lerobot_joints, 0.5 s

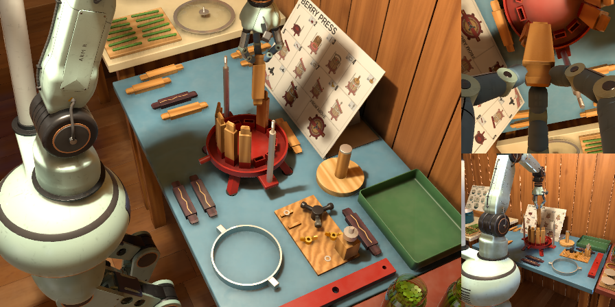R joints -4 9 95 0 67 -129, 453 30 335, 1 1 -100, -68 74 0, 14, tips 0 -20 146, 16 10 146, -6 3 142. Torso joints 253. Base. Camera -53 -915 1136, 28 62 -73, 91 -42 -1
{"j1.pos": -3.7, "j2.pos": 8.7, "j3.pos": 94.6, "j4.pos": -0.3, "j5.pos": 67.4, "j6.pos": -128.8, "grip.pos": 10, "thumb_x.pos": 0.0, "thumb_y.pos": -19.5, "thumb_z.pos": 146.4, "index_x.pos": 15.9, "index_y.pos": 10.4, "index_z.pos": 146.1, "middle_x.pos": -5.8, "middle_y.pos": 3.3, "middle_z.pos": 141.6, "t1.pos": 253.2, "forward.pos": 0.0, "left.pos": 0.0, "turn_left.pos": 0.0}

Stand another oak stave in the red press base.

{"j1.pos": 4.8, "j2.pos": 8.8, "j3.pos": 110.3, "j4.pos": 0.5, "j5.pos": 51.7, "j6.pos": -153.7, "grip.pos": 0, "thumb_x.pos": 0.0, "thumb_y.pos": -11.1, "thumb_z.pos": 143.1, "index_x.pos": 8.8, "index_y.pos": -0.5, "index_z.pos": 141.1, "middle_x.pos": -5.6, "middle_y.pos": 3.3, "middle_z.pos": 141.4, "t1.pos": 253.2, "forward.pos": -0.1, "left.pos": 0.0, "turn_left.pos": 0.0}
